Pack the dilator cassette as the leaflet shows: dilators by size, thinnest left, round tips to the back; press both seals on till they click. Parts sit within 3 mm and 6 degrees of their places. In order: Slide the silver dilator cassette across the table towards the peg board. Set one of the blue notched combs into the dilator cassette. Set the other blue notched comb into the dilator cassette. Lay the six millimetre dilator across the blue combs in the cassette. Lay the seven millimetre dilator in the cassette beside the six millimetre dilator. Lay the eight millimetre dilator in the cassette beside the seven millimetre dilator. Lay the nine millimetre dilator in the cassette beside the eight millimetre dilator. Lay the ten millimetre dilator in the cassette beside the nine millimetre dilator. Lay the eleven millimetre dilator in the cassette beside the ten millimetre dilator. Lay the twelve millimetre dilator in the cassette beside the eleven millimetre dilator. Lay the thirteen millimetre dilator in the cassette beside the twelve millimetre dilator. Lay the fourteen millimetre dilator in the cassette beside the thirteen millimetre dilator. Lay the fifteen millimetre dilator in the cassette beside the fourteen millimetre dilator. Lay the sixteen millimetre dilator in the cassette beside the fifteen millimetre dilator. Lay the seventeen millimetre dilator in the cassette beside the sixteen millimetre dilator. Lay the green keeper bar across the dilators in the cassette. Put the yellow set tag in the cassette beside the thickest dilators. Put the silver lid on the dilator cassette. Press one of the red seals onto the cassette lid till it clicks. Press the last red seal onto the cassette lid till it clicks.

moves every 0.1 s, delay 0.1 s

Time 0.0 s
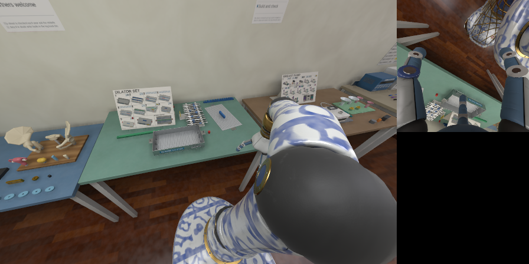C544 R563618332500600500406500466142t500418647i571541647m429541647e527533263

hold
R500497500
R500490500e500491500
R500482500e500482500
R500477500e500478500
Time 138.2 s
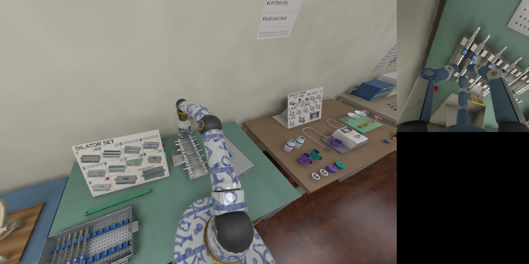C544 R478671421501600499535499406019t500482647i515509647m485509647e512589351

R498506501
R498503500
hold
hold
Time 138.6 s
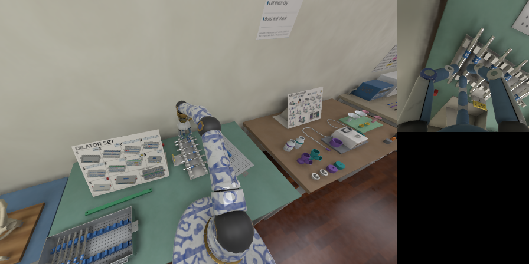C544 R477674422501600500535500406019t500482647i515509647m485509647e512591351

hold
hold
R499509499
R499519499
R499522499
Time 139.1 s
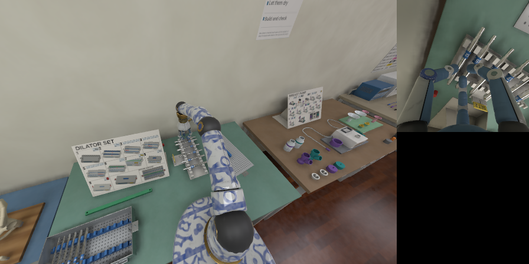C544 R477676421501600500534500406019t500482647i515509647m485509647e512592352

R499518500
R500512500
R500508500
hold
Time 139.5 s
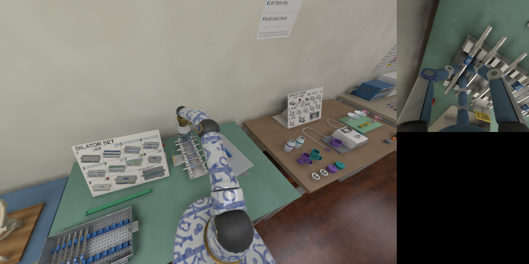C544 R476683421501600500535500406019t500482647i515508647m484508647e511596353

R500502499500499499500i501501500
Ri500501500m503499500
R500502499500500500500m504499500
Rm504499500
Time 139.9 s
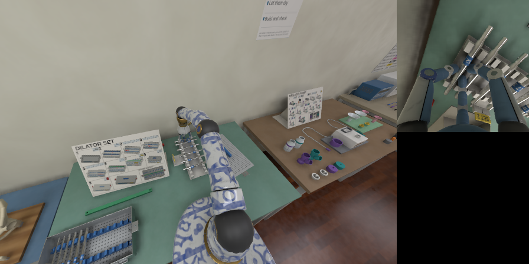C544 R476684421501600500535500406018t500482647i515508646m485507646e511596353

Rt500504498i496499498m504499498
Rt500510496i489495495m510495494
R501501500t500515493i483491490m516491489
Ri484491491m515491490
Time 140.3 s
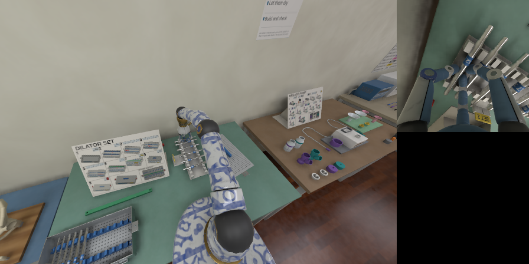C544 R476684421501600500535500406012t500483646i511507644m490507645e511596353

hold
Rt500514493m509492494
hold
hold
R500486500
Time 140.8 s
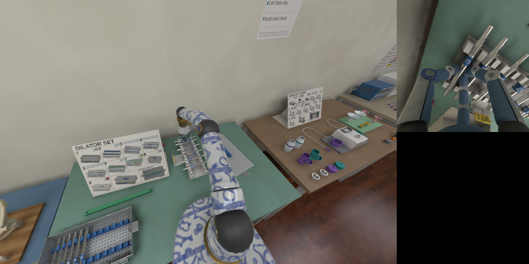C544 R476684421501600500535500406006t500483646i506506643m494506643e511596353

R500472499
R498456497500502500500
R496446495500504500500
R492440490500507501500
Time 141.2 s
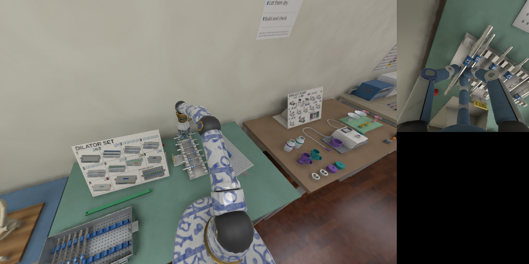C544 R476671421501600500533500406006t500483646i506506643m494506643e511590351

R489439484499511501500
R486440478499514501500
R483443474499516501500
R480445470498518501500
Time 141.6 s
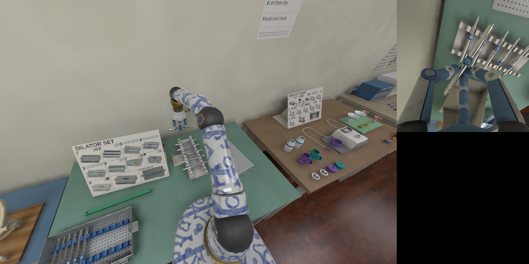C544 R471645413499600501517501401006t500483646i506506643m494506643e511575344

R479448467498519501500
R476452463498519501500
R475456459498519501500
R472463454498519502500
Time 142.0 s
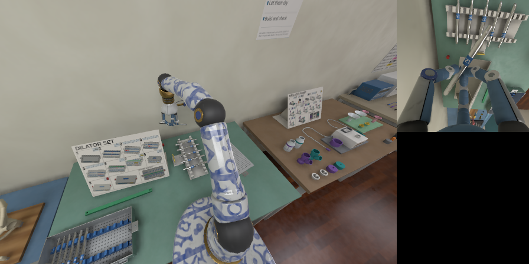C544 R461624399498600500489500401006t500483646i506506643m494506643e509561334

R470471450497519502500
R469482447497517501500
R467491445497516501500
R468501444498515501500
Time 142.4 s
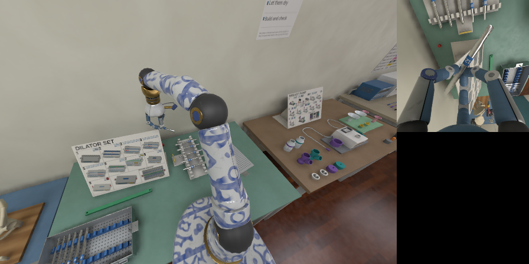C544 R449614377495600499463497407006t500483646i506506643m494506643e507550321

R468508444498514501500
R469514445498513502500
R469517446498512502500
R470520447498512501500
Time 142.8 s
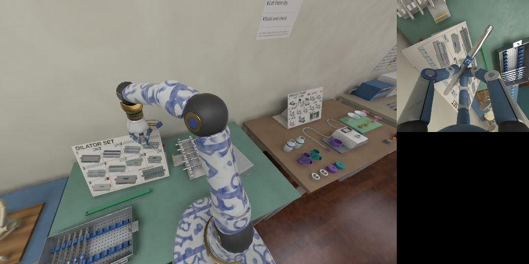C544 R435619354492600498445494416006t500483646i506506643m494506643e505544310

R470522447498511501500
R471523447498511501500
R471523448498511501500
R471525448498510501500
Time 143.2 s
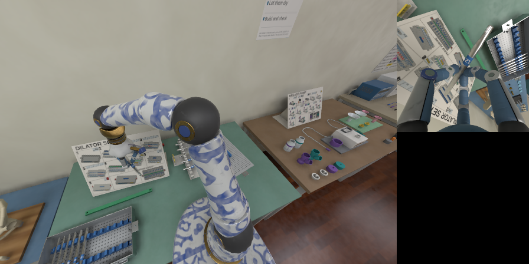C544 R422628332491600497432492427006t500483646i506506643m494506643e500543303

R471526449498510501500
R471526449498510502500
R471526449498510502500
R472526449498511501500
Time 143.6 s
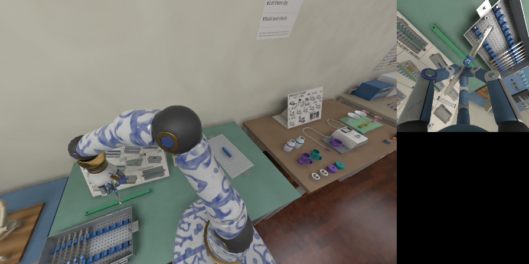C544 R409640310489599497422489438006t500483646i506506643m494506643e491545300

R471527450498511501500
R471527450498510501500
R472528451498510501500
R472531452498510502500
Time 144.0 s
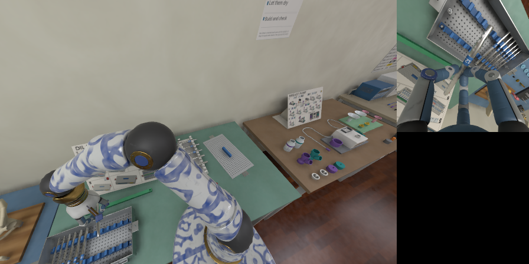C544 R396652288488599496414487451006t500483646i506506643m494506643e478551294

R474533455498509502500
R479534465499507501500
R486531476499505501500
R493524488499503501500
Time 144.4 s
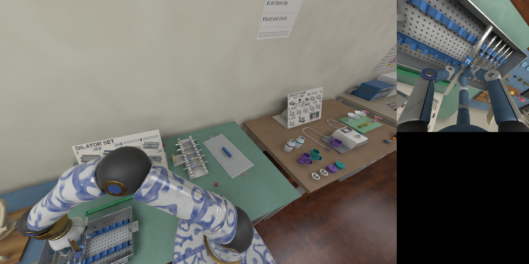C544 R386666271487599496408486462006t500483646i506506643m494506643e464561286

R496516496
R499510499
R500506500
R500503500
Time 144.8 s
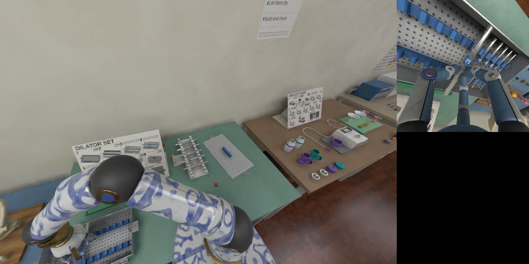C544 R385673269486599495408485464006t500483646i506506643m494506643e460565284

hold
hold
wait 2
R500508500501501501500
R500517500
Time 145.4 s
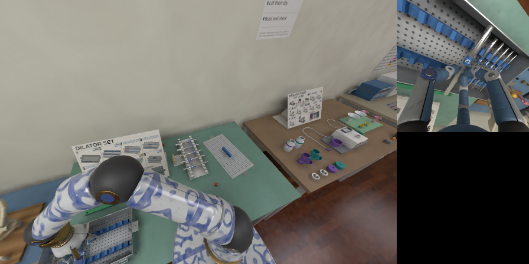C544 R385673269485599495408485464006t500483646i506506643m494506643e460566284

R500521500
R500519501
R501514500
R501508500
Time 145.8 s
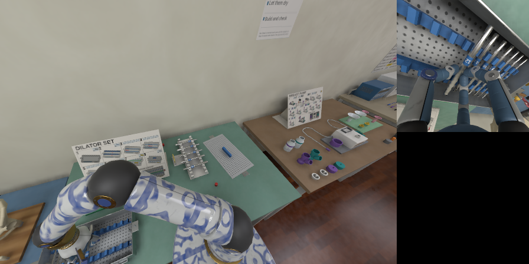C544 R384681269485599496408484465006t500483646i506506643m494506643e457569283

R500503500
Ri491493494
R501500500t500510495i495495497m505495497
Rt500503498i504500501m496500501
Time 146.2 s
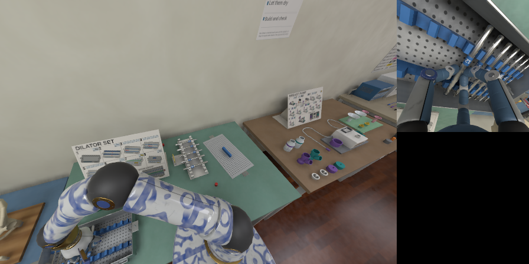C544 R384684269485599496408484465006t500483646i506506643m494506643e456571283

R501499501t500498501i509503504m490503504
Ri511503504m489503504
Rt500498501i511503504m489503504
Rt500499500i508503502m492502502
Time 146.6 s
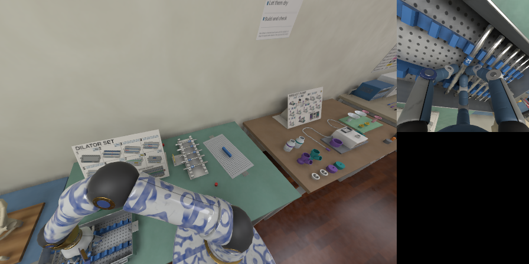C544 R385684269484599496408484465016t500482647i512508645m488508646e456570283

R500498500t500500499
R500488500m496502501
R500476500t500501500
R501468500i499501500m501501500
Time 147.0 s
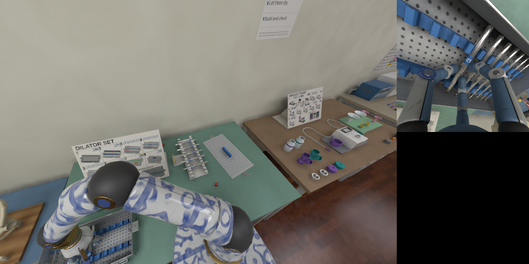C544 R385682269484599496408484465025t500481646i519510647m481509647e457569283

R502465501500501500500i497499499m503499499
R506465507500503499500m504499499
R514467514499505499500i497499500
R525476526499510498500
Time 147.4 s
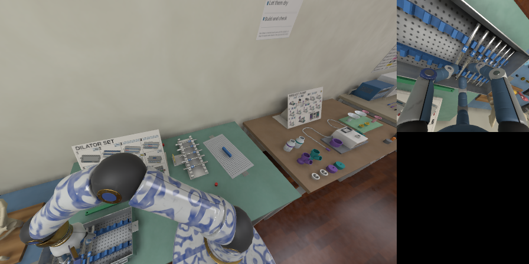C544 R386667270484599497407484467023t500482647i518510647m482510647e463562284

R534486535498514497500
R539494541498516497500
R542499544498518497500
R543501545498518497500
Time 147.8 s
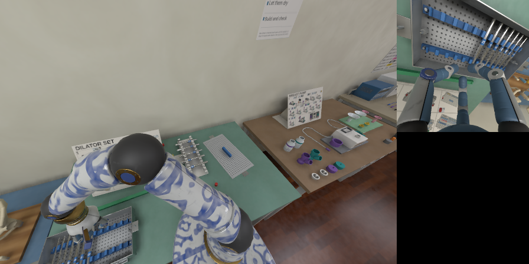C544 R399660284486599497402486485021t500482647i516510647m484509647e474552289

R544502546498518496500
R543501546499518496500
R543501545499518497500
R544501545499518497500
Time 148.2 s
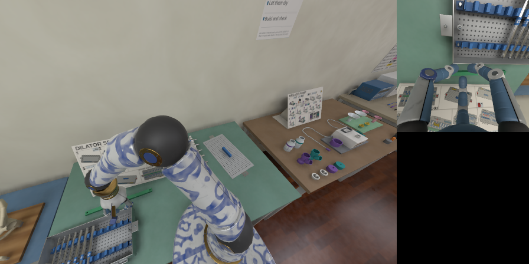C544 R418661303489599497401489511021t500482647i516510647m484509647e485546294

R544502546499518497500
R543502545499518497500
R543502544499518497500
R543501545500518497500
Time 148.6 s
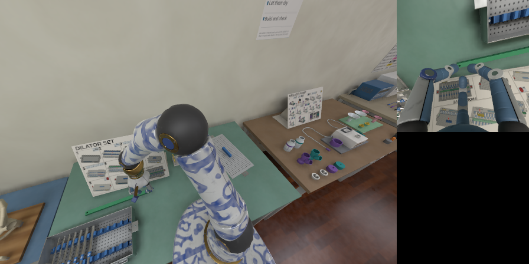C544 R437662322491600498408493538021t500482647i516510647m484509647e494543298

R543501545500518497500
R543501545500518497500
R543501545500518497500
R543502545500518497500
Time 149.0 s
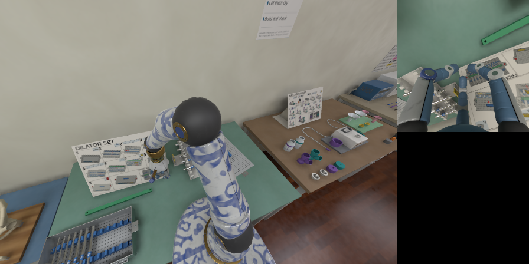C544 R455662341494600499421496561021t500482647i516510647m484509647e501542303

R542502545500518497500
R543502545500518497500
R543502545501518497500
R543504544501518497500
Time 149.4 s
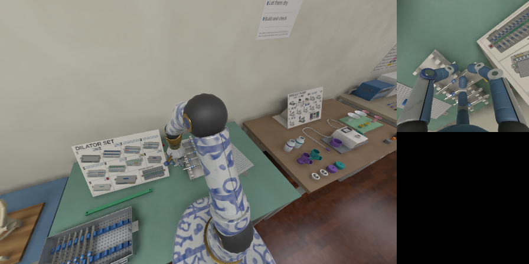C544 R474663360498600499440500580021t500482647i516510647m484509647e505544310

R540507542501517498500
R532513533501514498500
R522518523501509499500
R512517512501505499500
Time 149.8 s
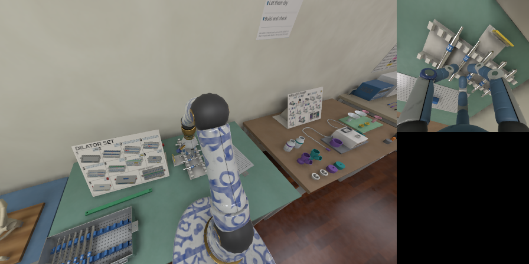C544 R491666377501600499461501592021t500482647i516510647m484509647e507549319

R505514505
R501510501
R500506500
hold
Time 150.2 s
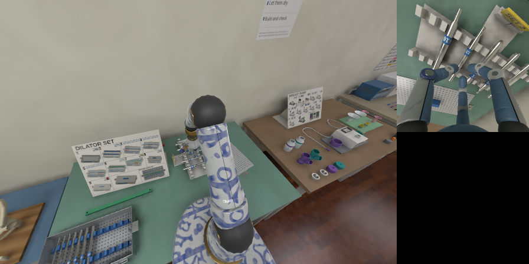C544 R494672380501600500465501594021t500482647i516510647m484509647e507553324

hold
R500500500
hold
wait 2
R500510500
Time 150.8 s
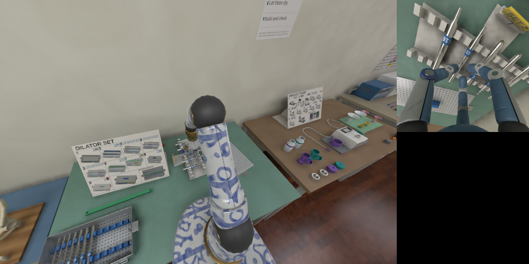C544 R494673380501600500465501594021t500482647i516510647m484509647e507553325

R499520500501501501500
R499522500
R500518500e494509508
R500513500
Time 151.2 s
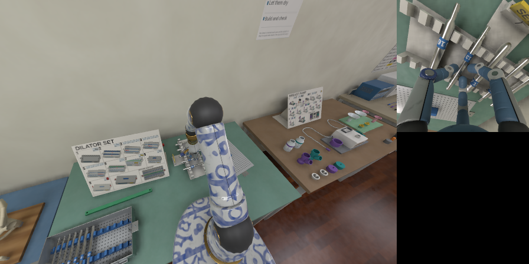C544 R494681380501600501466500594021t500482647i516510647m484509647e506556328

R500508500
R500504500
hold
hold
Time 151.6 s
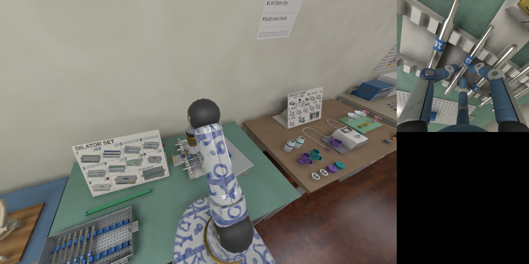C544 R494684381501600501466499594021t500482647i516510647m485510646e504559330

Rt500503500i497498500m502498500
Rt500505500i495496500m504497500
hold
Rt500500499i500499499m504497500
Rt500505498i495496497m504497498
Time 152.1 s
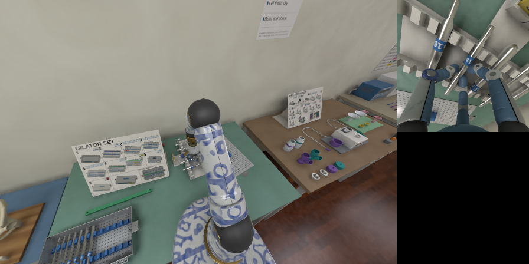C544 R494684381501600501466499594016t500483648i513509648m486509647e504559330

Rt500511495i488492493m510493494
Rt500517492i482488489m515489489
Rt500518491i483488489m515488489
R500499500t500518491i489488492m511489492
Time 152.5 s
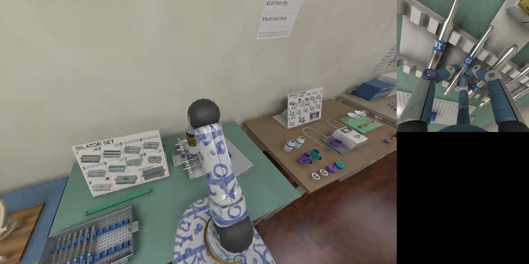C544 R494684380501600501466499594009t500484647i507507645m492508645e504559330

Ri492489493m509489493
Ri492488493
Rm508488493
Ri493487493
R500497499
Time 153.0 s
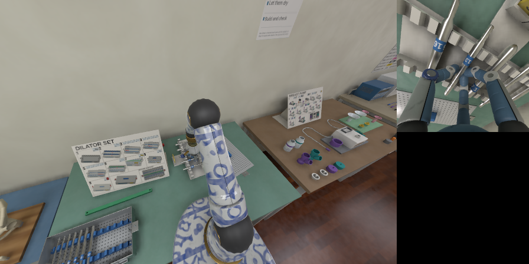C544 R494684380501600501466499594007t500484647i506507644m493507644e504559330

R500486499m507487494
R500473499500499500500i494487494
R495463495500497500500t500518491i487490491m512491492
R489462488499495500500
